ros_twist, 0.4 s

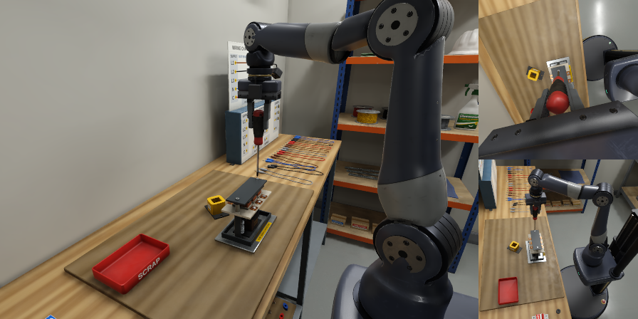R 441 -187 326, 1 0 -100, -100 -3 -1, 33. Base. Camera 194 477 489, 39 -85 -36, -91 -42 -1

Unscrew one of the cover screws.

twist: {linear: {x: -0.005, y: 0.002, z: 0.000}, angular: {x: -0.01, y: -0.01, z: -2.17}}
gripper: {position: 0.000}
cmd_vel: {linear: {x: 0.000, y: 0.000}, angular: {z: 0.000}}
